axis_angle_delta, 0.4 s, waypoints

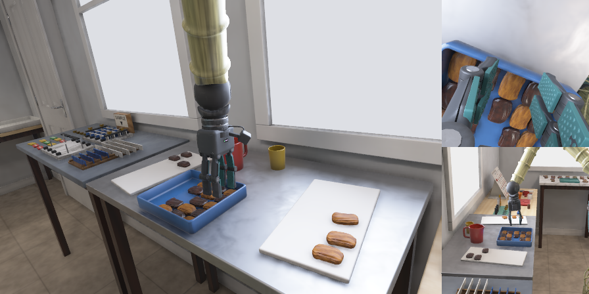R 626 -248 79, -8 1 -100, -99 -13 8, 50. Base. Camera 193 -710 391, 67 68 -32, 68 -73 -12

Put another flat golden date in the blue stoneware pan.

position: 5.8 -15.5 -0.4; rotation: 0.02 -0.36 0.93 8.1
base: 0.0 0.0 0.0
